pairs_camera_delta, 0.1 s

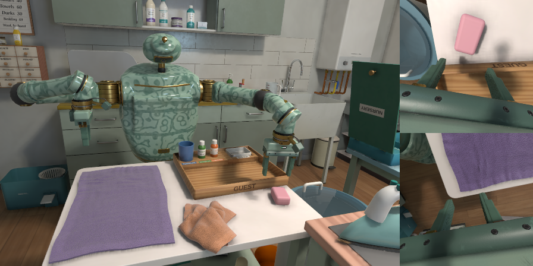R -422 26 937, -4 95 32, 28 32 -90, 49. L 273 139 893, -5 93 35, -100 -3 -6, 76. Base. Camera 495, 4 -95 -32

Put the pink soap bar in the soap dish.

R: position x=+0 y=+0 z=+0 rotation rx=+0.0 ry=+0.0 rz=-0.1 | L: position x=+6 y=+14 z=-33 rotation rx=-1.3 ry=+2.1 rz=+0.0 grip=+3 | base forward=+0 left=+0 turn_left=+0.0
